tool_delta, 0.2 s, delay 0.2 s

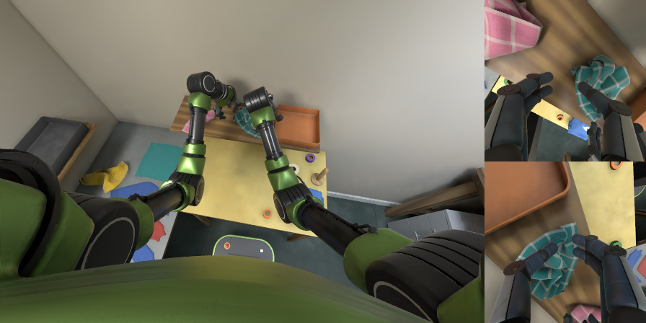R 84 668 512, 0 100 0, -47 0 -88, 21, tips 0 -20 145, 12 18 146, -12 19 146. L -62 633 572, 3 98 20, 92 -10 38, 37, tips 0 28 146, 12 -26 147, -12 -27 147. Base. Camera 1045, 0 89 46, 100 0 0

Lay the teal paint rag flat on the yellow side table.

R494497522500500499516t500492500i500509500m500507500 L500500500500500500499t500499500i500500500m500500500 B500500500
